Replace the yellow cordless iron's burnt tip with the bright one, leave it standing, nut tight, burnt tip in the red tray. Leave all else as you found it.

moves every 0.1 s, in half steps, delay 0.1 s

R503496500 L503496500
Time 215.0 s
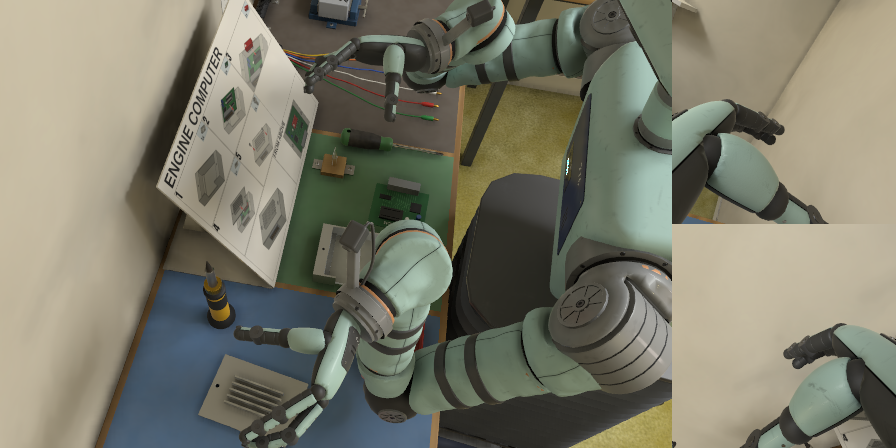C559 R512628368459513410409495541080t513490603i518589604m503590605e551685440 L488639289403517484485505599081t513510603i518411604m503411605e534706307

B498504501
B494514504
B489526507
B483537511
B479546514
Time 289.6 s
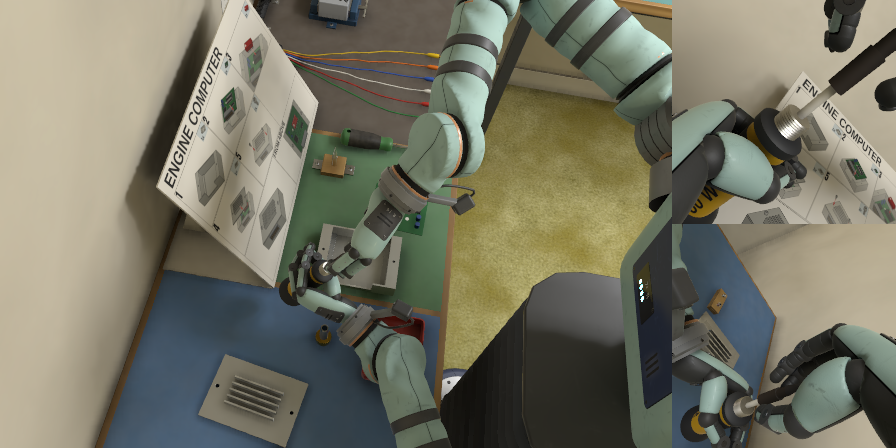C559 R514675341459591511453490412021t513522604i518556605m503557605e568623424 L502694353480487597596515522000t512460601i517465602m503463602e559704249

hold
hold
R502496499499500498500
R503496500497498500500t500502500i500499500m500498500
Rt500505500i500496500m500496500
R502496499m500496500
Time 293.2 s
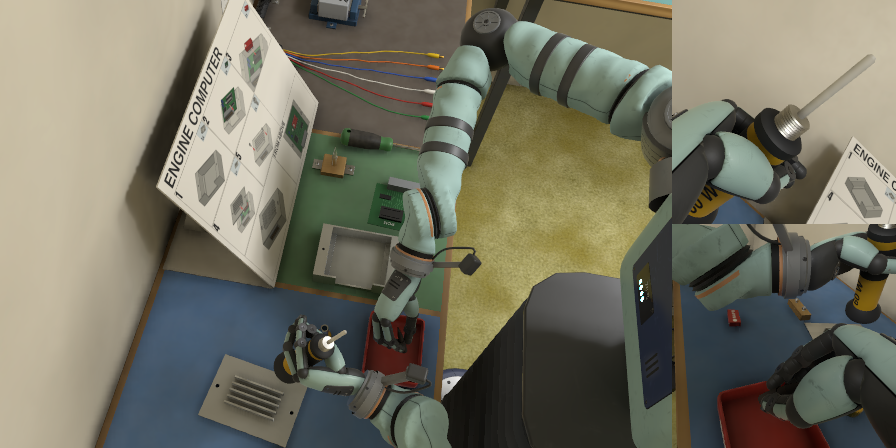C559 R539714326529586459418501443003t512532604i517548605m503547605e569655424 L499689323460487590589515542000t512460601i517465602m503463602e569705229

R502500499
R503518498
R505536496
R503538498
R503532498
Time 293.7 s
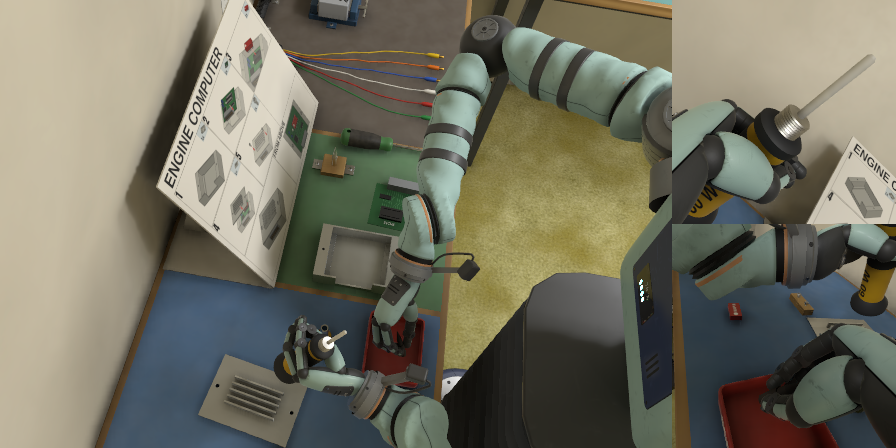C559 R539718326529587459418500442003t512532604i517548605m503547605e569658423 L499689323460487590589515542000t512460601i517465602m503463602e569705229

R502528499
R503526500
R502514499
hold
hold
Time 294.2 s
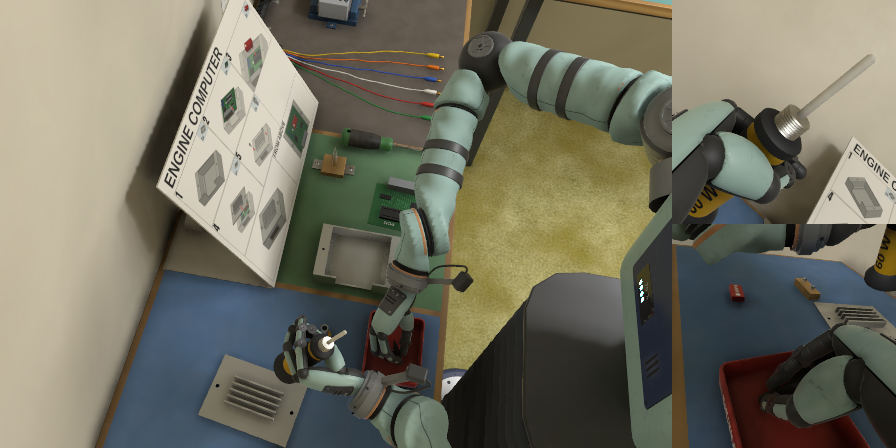C559 R539726326529587459418500442003t512532604i517548605m503547605e570664422 L499689323460487590589515542000t512460601i517465602m503463602e569705229

hold
Rt500502500i500499500
R503498500t499500500i500499500m500499500
Rt500499500i500501500m500501500
Rt500498500i500502500m500502500
Rt500498500i500503500m500503500
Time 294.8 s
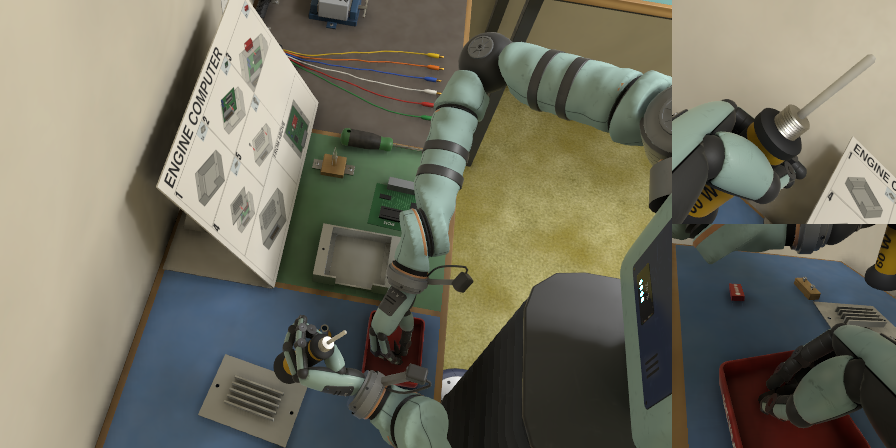C559 R539726326529587459418500443004t512531605i517549605m503547605e570664422 L499689323460486590589515542000t512460601i517465602m503463602e569705229

Rt500497500i500503500m500504500
Rt500493500i500506500m500507500
hold
Rt501495500m500505501
hold
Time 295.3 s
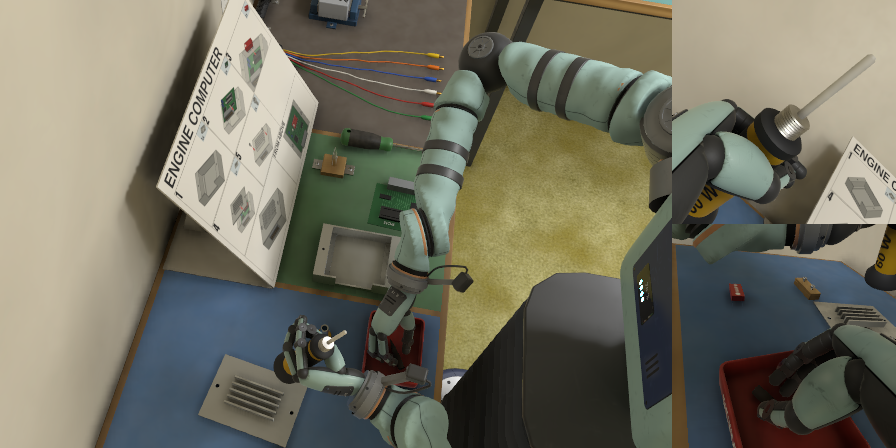C559 R539726326529587459418500443017t512525605i517555605m503554605e570664422 L499689323460486590589515542000t512460601i517465602m503463602e569705229

hold
Rt500499500
R501484502
R498460507
R494444512
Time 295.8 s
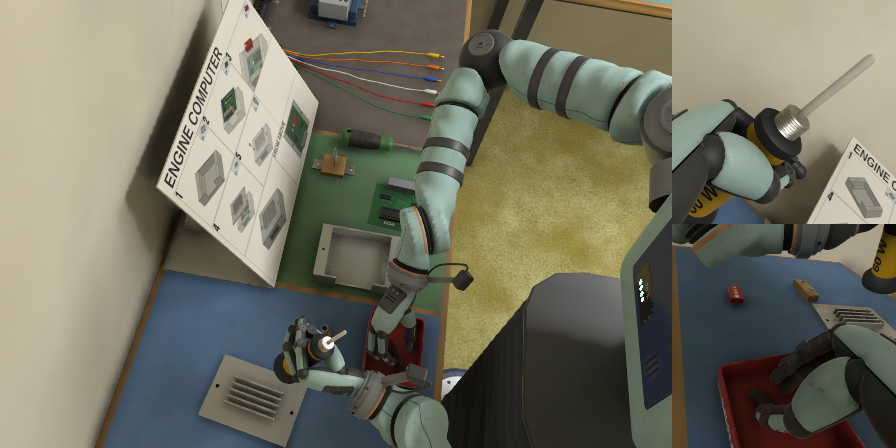C559 R539724326529587459418500443021t513522605i517556605m503557606e570663422 L499689323460486590589515542000t512460601i517465602m503463602e569705229

R491438519501500502500
R487444540505500504500
R480458570509500506500
R474472596512500509500 L503498518500504500500
R471480616516498511500 L505504546500510500500
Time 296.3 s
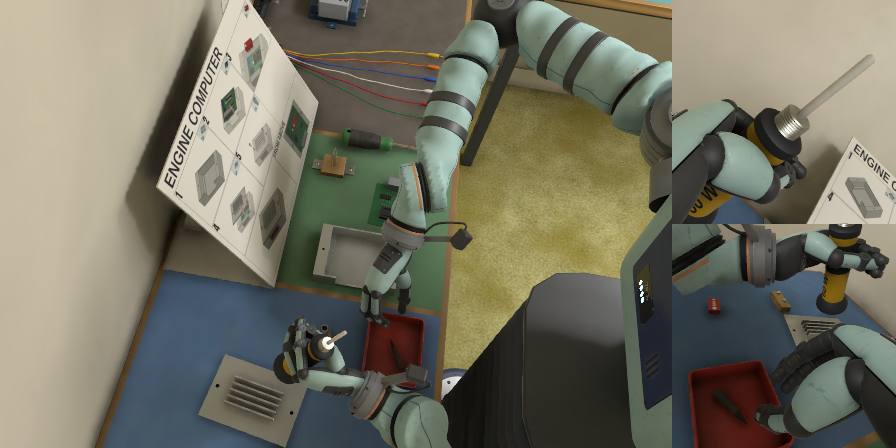C559 R534711339525590464418500443021t513522605i517556605m503557606e572647429 L499689324460486591590515542000t512460601i517465602m503463602e569705229

R468486625518500511500 L506510578500516500500
R467488627517500513500 L507512604498522501500
R467488627518498511500 L507512607497522500500
R468488625520500513500 L507510590499518498500
R467492624520500513500 L507506557500512500500
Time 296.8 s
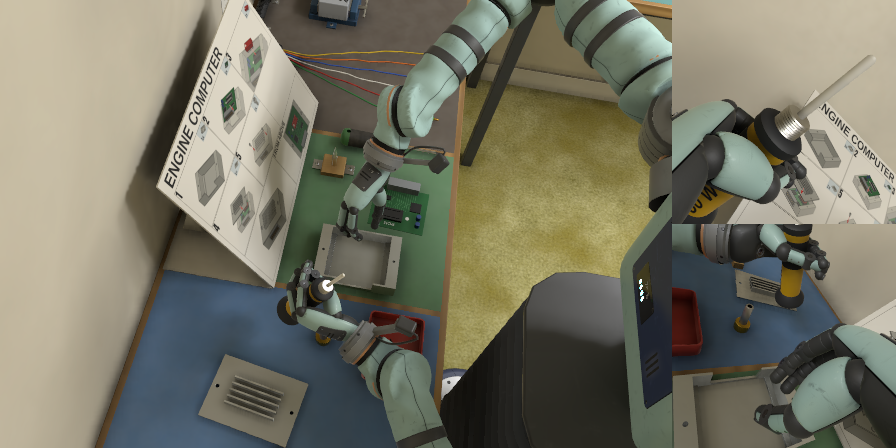C559 R524708375515597479418500443021t513522605i517556605m503557606e587635439 L501693348476486596595515526000t512460601i517465602m503463602e562705244

R467498624520500513500 L505500521
R469504623518500511500e522506509
R469510620518500511500e511508504
R471512606517500513500
R478512581514498509500
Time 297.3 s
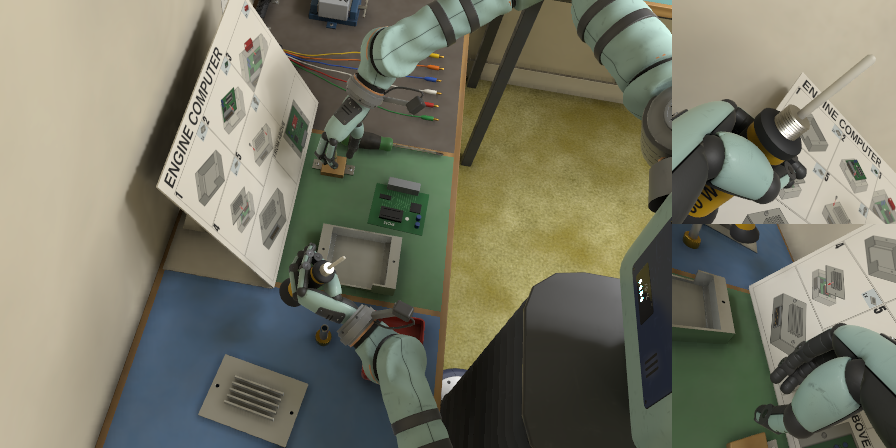C559 R515709410504600495418500443021t513522605i517556605m503557606e596635442 L502694353479486597596516523000t512460601i517465602m503463602e560705249

R488508551509500506500
R497502520
hold
hold
hold
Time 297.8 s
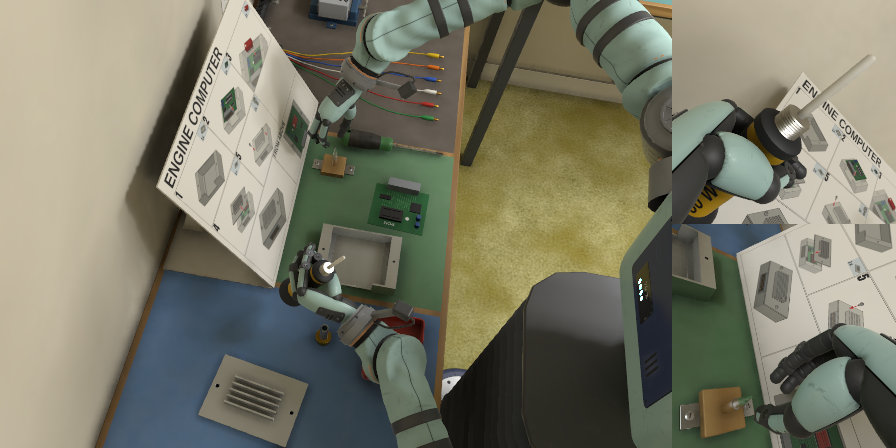C559 R512711420500600500418500443021t513522605i517556605m503557606e596638443 L502694353479486597596515523000t512460601i517465602m503463602e560705249

hold
hold
R501496494
hold
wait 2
R509514496
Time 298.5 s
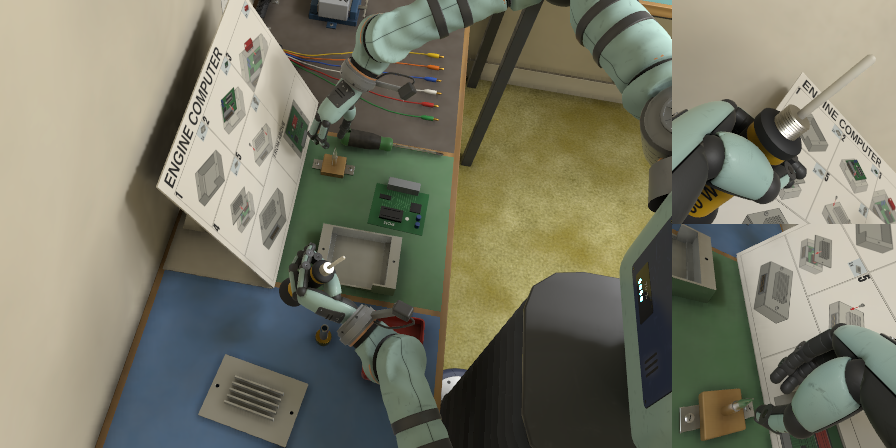C559 R512711420500600500418500443021t513522605i517556605m503557606e596638443 L502694353479486597596515523000t512460601i517465602m503463602e560705249

R516530495
R514536495
R506534495 L502496499
R503534498
R503532498
